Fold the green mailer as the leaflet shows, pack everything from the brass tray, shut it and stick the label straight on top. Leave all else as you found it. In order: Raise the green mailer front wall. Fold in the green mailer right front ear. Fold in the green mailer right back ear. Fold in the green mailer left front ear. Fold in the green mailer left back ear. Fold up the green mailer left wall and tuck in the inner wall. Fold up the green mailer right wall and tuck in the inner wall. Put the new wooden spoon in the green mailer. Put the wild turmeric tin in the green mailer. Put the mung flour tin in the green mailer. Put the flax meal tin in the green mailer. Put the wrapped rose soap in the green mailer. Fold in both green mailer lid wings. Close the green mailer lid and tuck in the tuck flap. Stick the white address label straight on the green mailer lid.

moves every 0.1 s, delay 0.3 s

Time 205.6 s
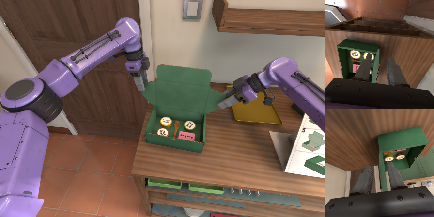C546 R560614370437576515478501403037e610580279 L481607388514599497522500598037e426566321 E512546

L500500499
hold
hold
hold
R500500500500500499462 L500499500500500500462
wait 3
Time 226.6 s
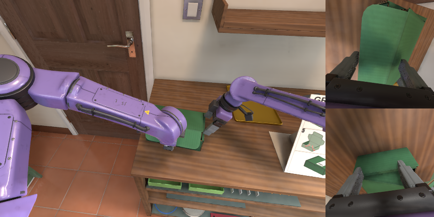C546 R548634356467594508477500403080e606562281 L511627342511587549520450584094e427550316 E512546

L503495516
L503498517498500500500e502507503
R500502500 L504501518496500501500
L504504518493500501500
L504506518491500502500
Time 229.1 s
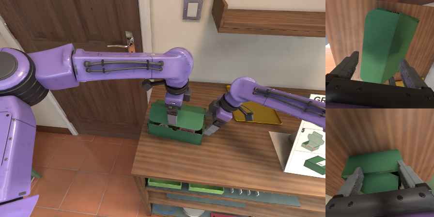C546 R548634357466594509477501403080e607562281 L514607353505598521525478594094e431546316 E512546

hold
hold
hold
L500501502
hold
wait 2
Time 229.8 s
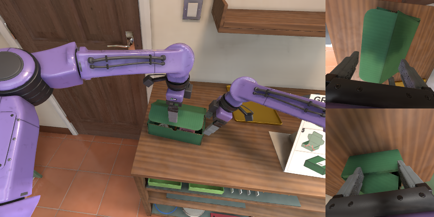C546 R548634357466594509477501403080e607562281 L514606354504599517525483595094e433546316 E512546

L502511509499501500500
L503520515498501500500
L503523515
L503518511e506513506
L502514508
L502513507
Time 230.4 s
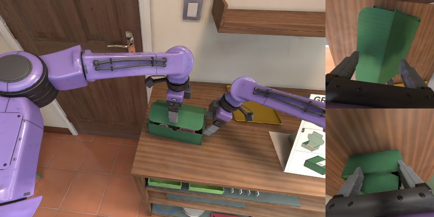C546 R548634357466594509477501403080e607562281 L515611357504599515526484595094e435549318 E512546

L502512509
L502512511
L503511512
L503510512
L503508513
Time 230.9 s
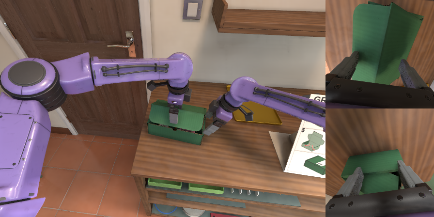C546 R548634357466594509477501403080e607562281 L516617361504599515526485595094e437553320 E512546

L503507513
L503507512
L502505510
L502504507
hold
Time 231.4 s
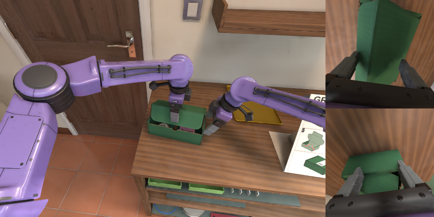C546 R548634357466594509477501403080e607562281 L517620365504599514526485595094e440556321 E512546

L500502503
hold
hold
L500508501494500502500
L499514499489500503500
L499517499e509513503
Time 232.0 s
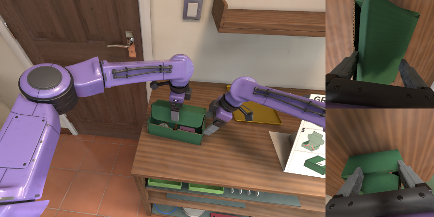C546 R548634357466594509477501403080e607562281 L517621368504599514526485595094e441557321 E512546

L500515499499500501500e499509502
L500512499506500499500
L500510499508500498500
L500508500508500497500
L500506500507500498500
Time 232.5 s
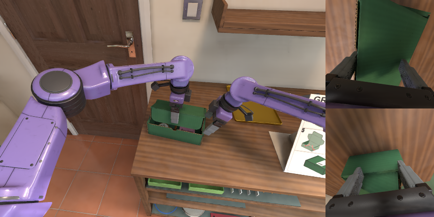C546 R548634357466594509477501403080e606562281 L517626367501600505526495596094e445561322 E512546

L499504497506500498500
L498502492506500499500
L496500486506500499500
L495500482505500499500
L494501480
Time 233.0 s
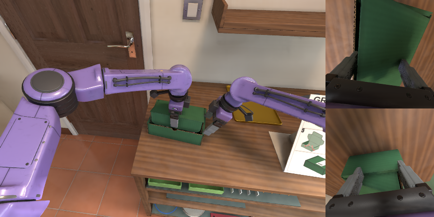C546 R548634357466594509477501403080e607562281 L517629366504599516526483595094e440560322 E512546

L495503481498500500500
R500506500499500499500 L497505485492500502500e499505501
L499507491488500503500e506509503
L500508496486500504500
L500507498486500504500
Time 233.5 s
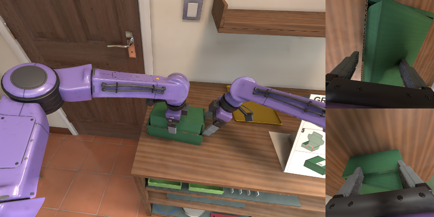C546 R548634356466594509477500403080e607562281 L515629358506597523525476594094e434556320 E512546

L500508499488501503500
L500508499491501502500
L500509500
L500509500498500501500
L500508501
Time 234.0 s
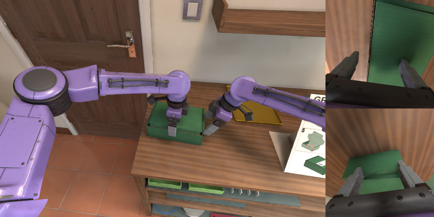C546 R548634356466594508477500403080e606562281 L514631355501600504526496596094e438559321 E512546

R501504500 L500504501
R501500500 L500497501
R501495500 L500489501
R504487500 L500478501
R506480499 L500471499e499489497
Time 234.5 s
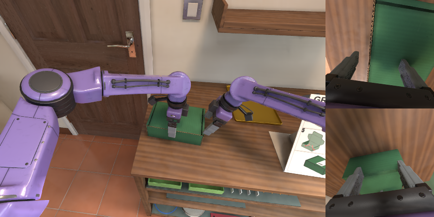C546 R548634357466594508477500403080e606562281 L514634355500600501526499596094e439560322 E512546

R505483498 L500476499
hold
hold
hold
hold
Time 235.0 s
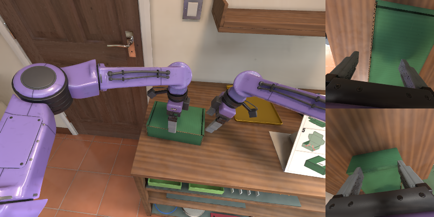C546 R549628356467594508477500403080e607559280 L514625355500600500526500597094e438556321 E512546

hold
hold
L500500499
L500500498
hold
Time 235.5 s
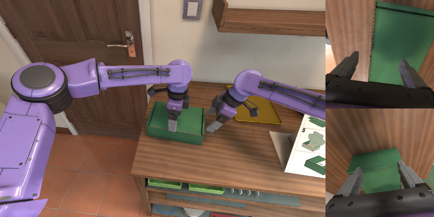C546 R549628356467594508477500403080e607559279 L514624355500600500526500597094e438556320 E512546

hold
hold
hold
R504493496505503495460 L490488497498497500460
R508486492510507490460 L480477493497493500460
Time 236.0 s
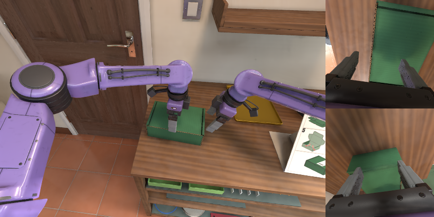C546 R549628356467594508477500403080e607559279 L514624354500600500526500596094e438556320 E512546

R511481489514509486460 L467470484496489500460
R510481487515509485500e506470479 L459473474495488500472e459483486
R510482486515509485500e503471480 L453480468494487501500e452487483
R509483486515509485500e500471481 L452486465493487501500e450491480
R509485485515509485500 L452488463493487501500e452493477
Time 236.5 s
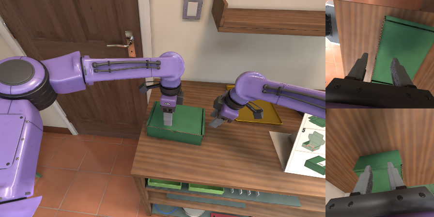C546 R552623353480595522470516406035e609552275 L506616351500600497517503598054e432552318 E512546

R509486483514509485500 L453488462493488500500
R509486481514510485500 L452489462494488501500
R508486481514510485500 L454489464494488501500
R508487481515510485500 L459491467494489501500
R508488482514509486500 L466492473495491501500
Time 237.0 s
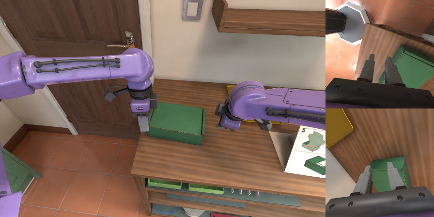C546 R557616346507589546464545418035e609539266 L484610335502599488497512599026e409547308 E512546

R506491488509506490500e485485496 L479496483496495501500
R503496495504503495500e493494500 L491498492
L499500498499499501500
R502501501
hold
